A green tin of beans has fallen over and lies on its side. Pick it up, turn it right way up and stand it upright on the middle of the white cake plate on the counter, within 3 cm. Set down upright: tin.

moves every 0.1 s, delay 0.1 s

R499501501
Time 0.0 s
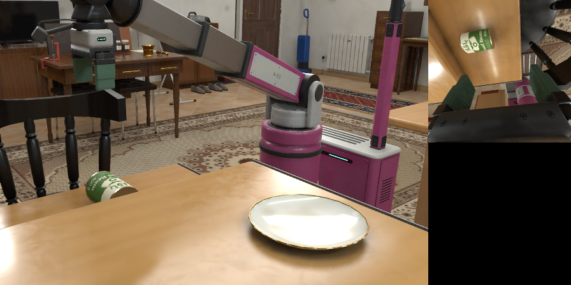C517 R440546488500600500438500579094e453505508

R500504498500496501500
R502510494499489503500
R505517490501481505500
R507523487503475506500
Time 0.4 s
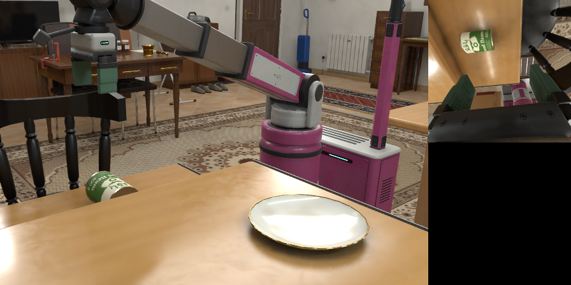C517 R441548486497600500431498572094e454506507

R508527484506470506500
R508529484508468505500
R509529484511467504500
R508529485513468503500
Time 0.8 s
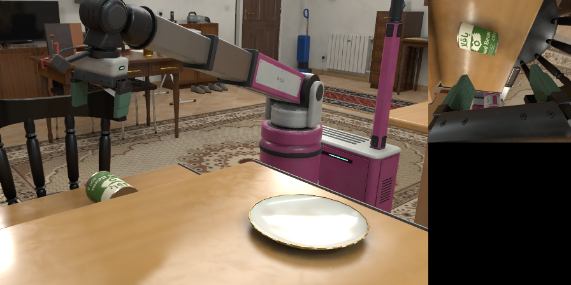C517 R444559480488599506408487536094e461516499

R509528485515468502500
R508529485516469501500
R509529485517469499500
R508529486517470498500
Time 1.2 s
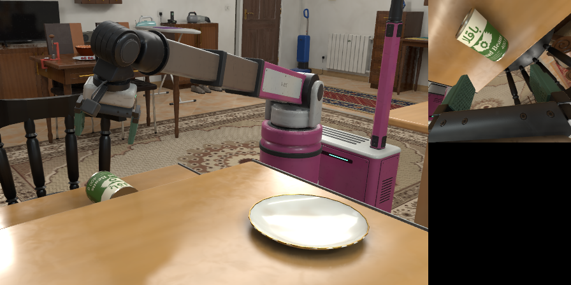C517 R448571473480596521402482488094e468527487

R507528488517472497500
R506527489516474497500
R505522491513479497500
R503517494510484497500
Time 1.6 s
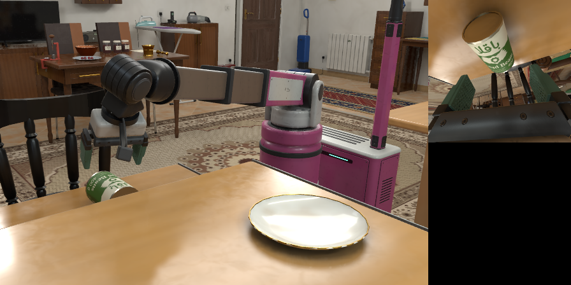C517 R451582468473590534415494448094e474539476

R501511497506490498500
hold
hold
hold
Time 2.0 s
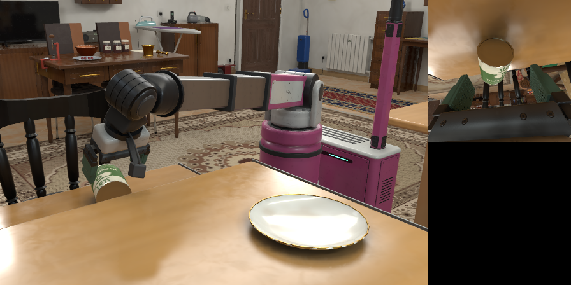C517 R452585466471588537422500438094e476545472

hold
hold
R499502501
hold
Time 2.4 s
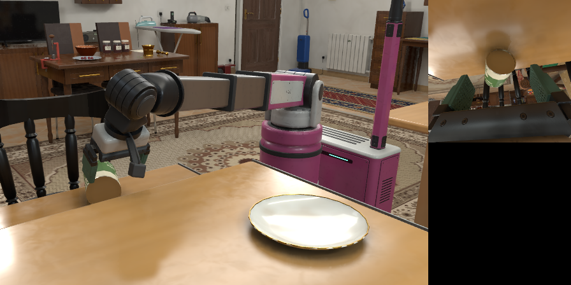C517 R452585466471588537422500438094e476545472

hold
R498500501
R496498505499503499500
R494496509497506499500
R491494514496509498500
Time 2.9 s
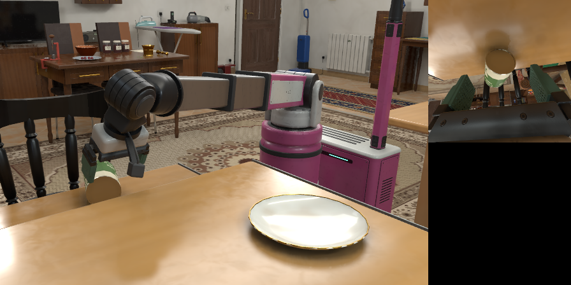C517 R451585467472589537421500439094e475544472

R488493518495511497500
R486494522495513497500
R486497522494513497500
R486504520494512497500
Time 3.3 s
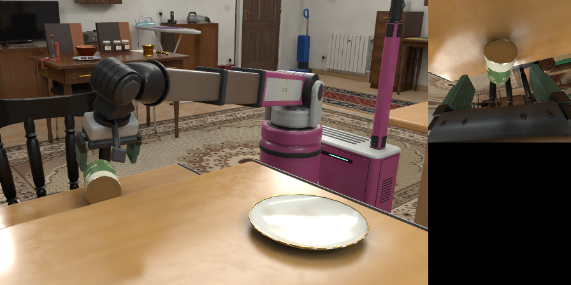C517 R447582474480592535412499452094e468541480

R488509516495511497500
R492512511496509498500
R496511506497507498500
R499507503
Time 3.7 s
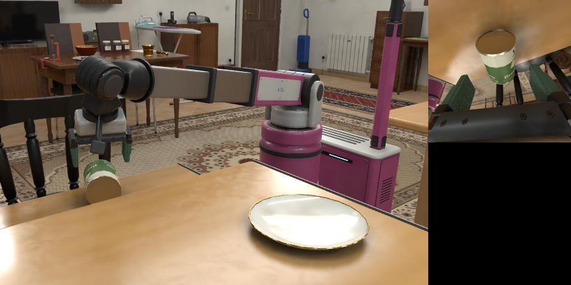C517 R443585481489595530406499467094e461542488

R499503501
hold
hold
R499509501504500501500
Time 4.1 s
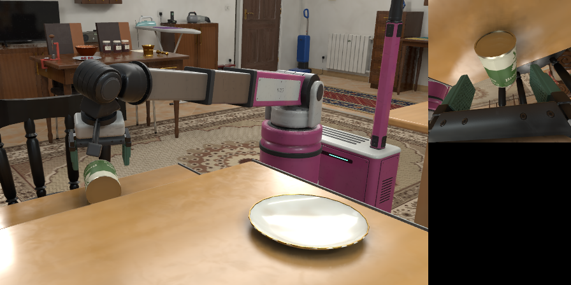C517 R443586481491595529405500470094e460543489

R499518501508500503500
R499525501511500504500
R500528502512500504500
R500527502510500503500
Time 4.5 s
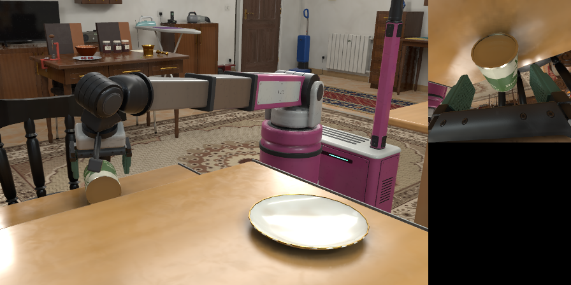C517 R443592481488592538405500470094e461550485

R499524502507500502500
R498518502
R499513501501500500460
R499506501500500500460
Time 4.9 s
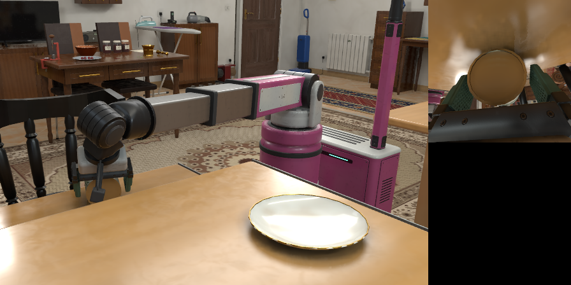C517 R443602482485587548405500470094e462561481

R499502500500500500460
R499500500500500500460
R500500500500500500490
R500500501500500500490
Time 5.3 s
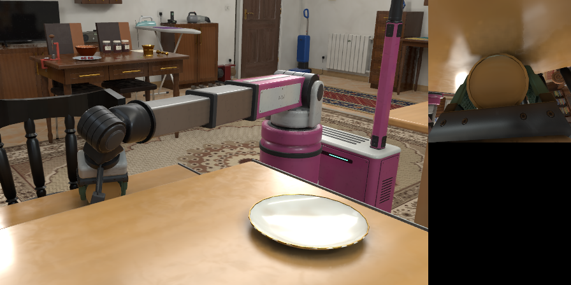C517 R443603482485586548405500470073e462562481

R499500501500500500490
hold
hold
hold
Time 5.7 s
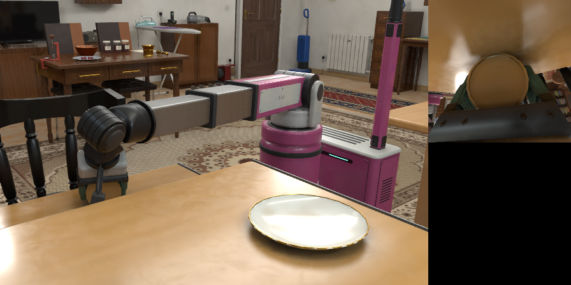C517 R443603482485586548405500470073e462562481

hold
R500500500
R500499500
hold
hold
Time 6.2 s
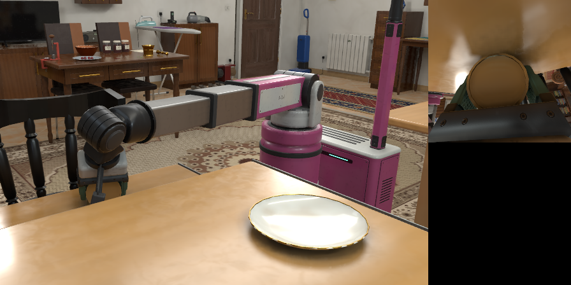C517 R443603482485586548405500470073e462562481

hold
R500492500
R500483500500500500500
R503473498498500499500
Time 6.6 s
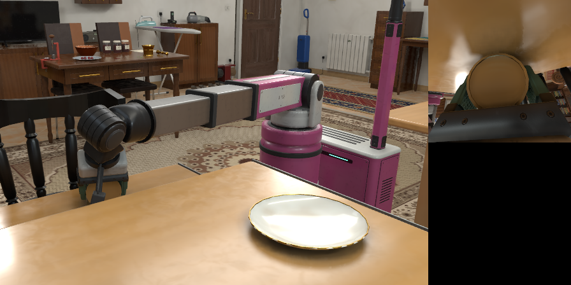C517 R443602482485587548405500470073e462561481

R507465495495500498500
R513459489490500497500
R519456485486500496500
R524458481483500494500
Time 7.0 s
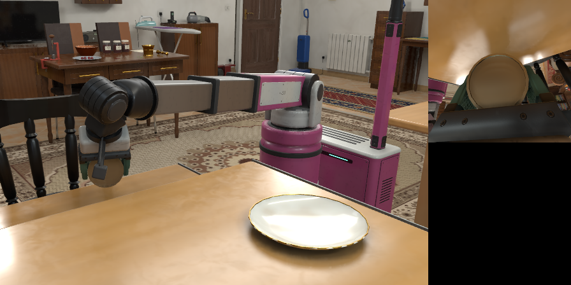C517 R446589479487590541405500470073e464547482

R528463478482500494500
R531467475482500494500
R534470473482500494500
R535473472481500493500
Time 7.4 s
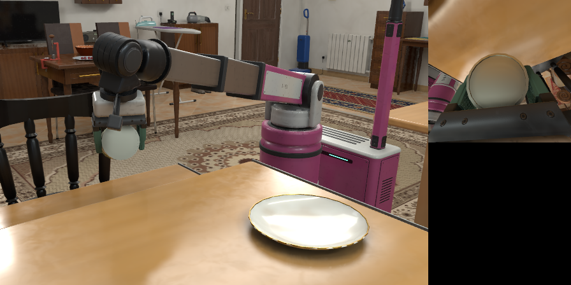C517 R457573470494598517405500470073e471529484

R537476471481499493500
R538479470481499494500
R539481469481500494500
R540483469482500494500
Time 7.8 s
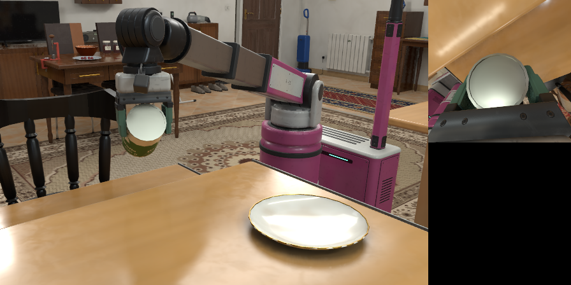C517 R472562458503599490405500469073e480520486

R541484468482500493500
R541486468481500493500
R541488468481500494500
R541490468481500494500
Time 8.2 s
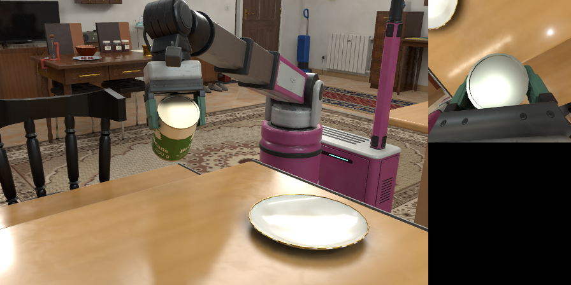C517 R489556444512593464405500469073e492517485

R542492468481500494500
R542494468481500493500
R542495468481500493500
R541497468481500494500
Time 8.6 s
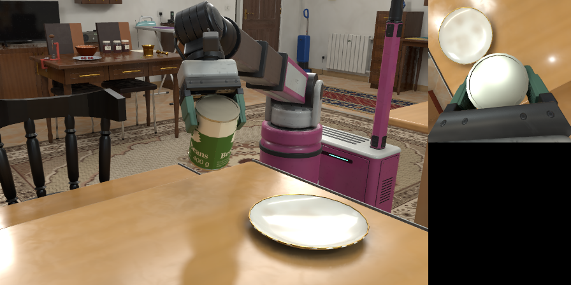C517 R506552431519579441405500470073e504520484

R542499469481500494500
R543503469482499494500
R543507469485499495500
R537510472490500496500
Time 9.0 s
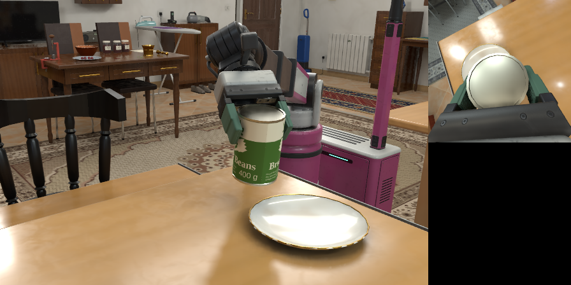C517 R524552417525559423405500469073e517528480

R529513478495500498500
R520513486498500499500
R512512492499500500500
R505507496
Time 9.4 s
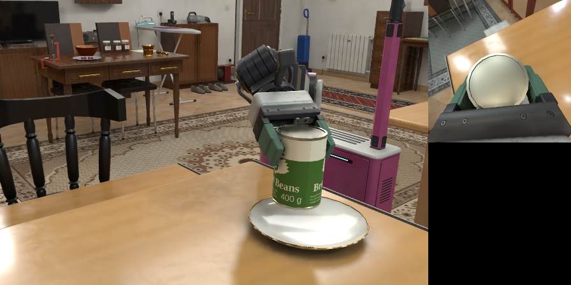C517 R536557408526551418405500469073e528535473

hold
R499500501
hold
hold
hold
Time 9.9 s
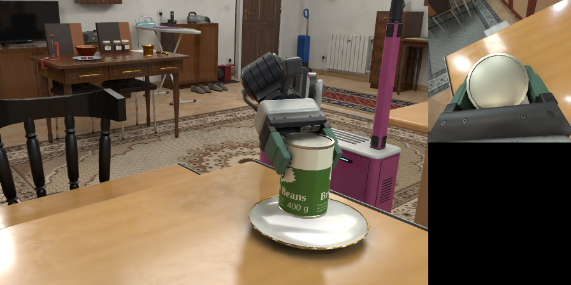C517 R538559407526551418405500469073e529537472

R500500501
R501502500
R501504500499500499500
R501505500
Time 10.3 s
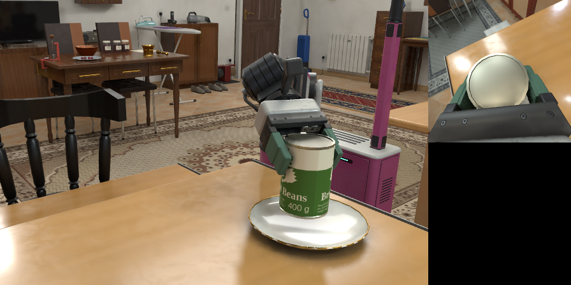C517 R538559407526551418405500469073e530538472

R501505501
R501505500
R500505500
R500505501
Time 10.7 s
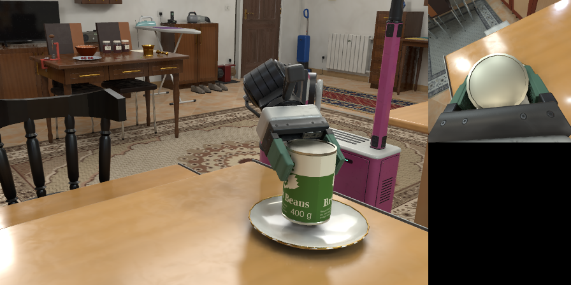C517 R539561406527550418405500469073e530540472

R500506501
R500506501
R499505501
R499504501
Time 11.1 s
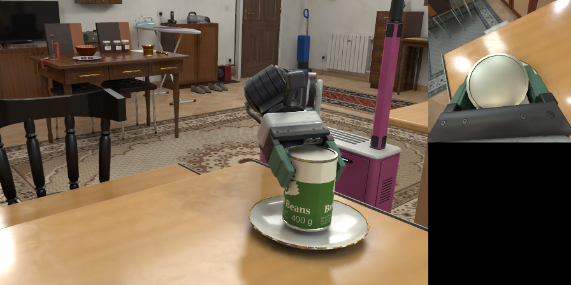C517 R540564406527550417405500469073e531542472

R499504501
R499503501
R499500501
hold
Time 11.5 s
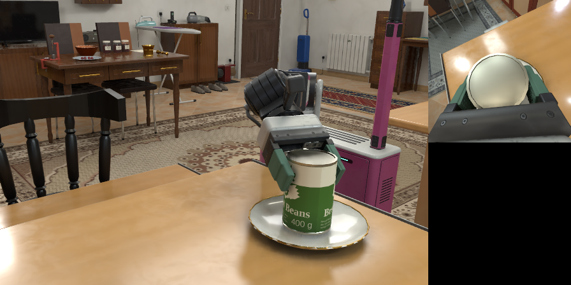C517 R540565406527550417405500469073e531543472

hold
hold
hold
hold
R499500501500500500521
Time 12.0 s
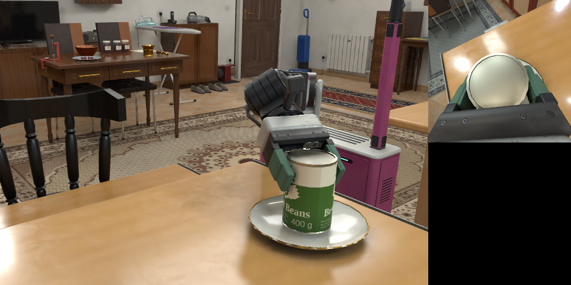C517 R540565406527550418405500469073e531543472

hold
hold
hold
R499500501
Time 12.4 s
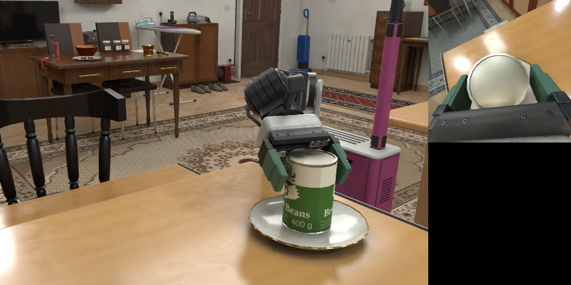C517 R540565406527550418405500469094e531543472

R497496507
R494490515
R492482523
R490474527
